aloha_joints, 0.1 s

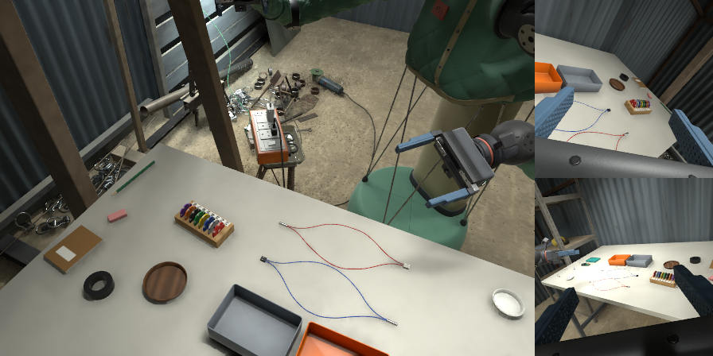R joints 40 46 -24 117 -68 48 -34, 724 -150 319, 25 96 -7, 97 -25 -1, 110. L joints -23 55 27 143 24 -42 -121, 599 458 226, 99 -8 -12, -3 -95 30, 110. Torso joints 591. Camera 1058 829 735, -27 -65 -71, -93 38 1
[-0.404, 0.966, 0.479, 2.498, 0.419, -0.741, -2.120, 1.00, 0.697, 0.811, -0.421, 2.049, -1.195, 0.833, -0.600, 1.00, 0.591]

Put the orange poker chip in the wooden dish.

[-0.406, 0.960, 0.477, 2.499, 0.418, -0.739, -2.124, 1.00, 0.692, 0.809, -0.420, 2.048, -1.196, 0.833, -0.603, 1.00, 0.600]
